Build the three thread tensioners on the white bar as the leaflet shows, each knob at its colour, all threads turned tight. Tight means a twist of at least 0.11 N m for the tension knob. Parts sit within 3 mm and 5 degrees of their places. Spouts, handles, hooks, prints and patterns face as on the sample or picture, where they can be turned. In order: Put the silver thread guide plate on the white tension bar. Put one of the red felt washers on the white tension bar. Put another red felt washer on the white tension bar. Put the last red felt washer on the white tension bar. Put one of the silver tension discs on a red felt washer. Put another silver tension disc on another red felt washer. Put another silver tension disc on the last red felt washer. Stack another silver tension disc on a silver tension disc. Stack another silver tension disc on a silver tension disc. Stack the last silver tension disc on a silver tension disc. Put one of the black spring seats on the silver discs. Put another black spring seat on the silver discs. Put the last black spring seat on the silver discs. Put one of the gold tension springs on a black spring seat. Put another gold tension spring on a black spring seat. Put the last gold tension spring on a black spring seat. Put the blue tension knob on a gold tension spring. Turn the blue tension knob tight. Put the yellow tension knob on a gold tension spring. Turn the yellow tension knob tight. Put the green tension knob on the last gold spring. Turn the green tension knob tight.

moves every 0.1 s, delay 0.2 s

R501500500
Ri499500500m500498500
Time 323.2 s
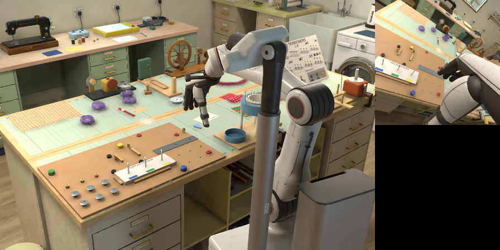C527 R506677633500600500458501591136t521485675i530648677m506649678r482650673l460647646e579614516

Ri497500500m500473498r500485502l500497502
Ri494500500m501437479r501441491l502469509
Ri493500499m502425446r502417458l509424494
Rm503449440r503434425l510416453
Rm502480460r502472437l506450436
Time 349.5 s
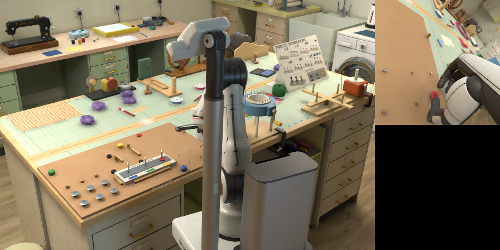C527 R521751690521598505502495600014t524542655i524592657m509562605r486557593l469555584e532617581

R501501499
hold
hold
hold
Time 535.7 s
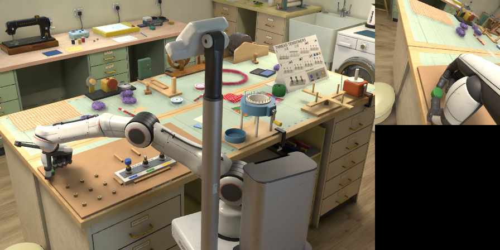C527 R354755645488599500503500600012t525542654i525588657m509562605r486557594l470556584e461666579

R502493500m500500496r500500496
R503486500500499500500t501510497m500500496r500501496l500501497
R506478499500498500500m500500496r500501496l500501497
R513474500500494500500m500500496r500501496l500501497
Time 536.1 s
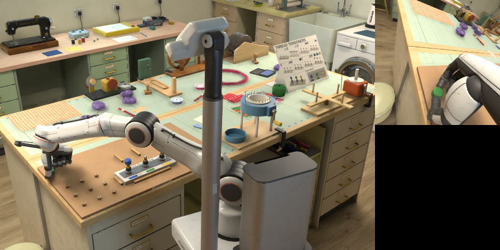C527 R354755645488599500503500600009t525544653i525587656m509562598r486557588l470557579e462665579

R521475502500489500500m500500496r499501496l500501497
R529479503500486500500m500501496
R534485503500484500500r499502498l500501498
R536489502499482500500
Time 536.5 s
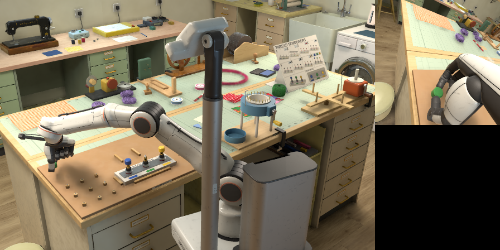C527 R358745645488599499493500600009t525544654i525587656m509562592r486558582l469558574e468654579

R537490502499481500500
R537490503500481500500m500501499r500501499
R538490503500481500500
R536490503499482500500
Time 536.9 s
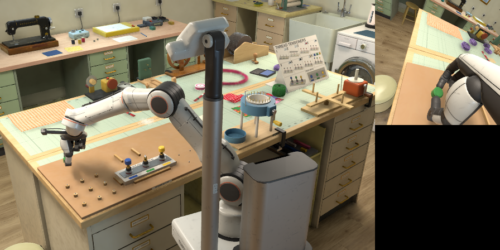C527 R373740646489599496467500594010t525544654i525587656m509563590r485560580l469559572e484636579

R534491502499483500500
R532492502499484500500
R529493502499485500500
R526493503499487500500
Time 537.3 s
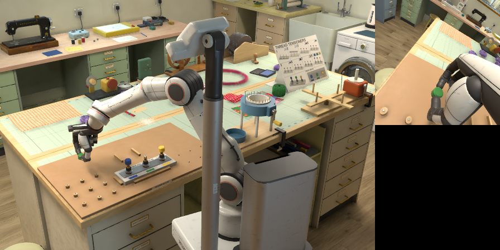C527 R386737647490599494445500584010t525544654i525587656m509564589r486561580l469559572e498627578

R525493502499487499500
R525493502499487499500
R526494502499486500500
R528493502499485500500
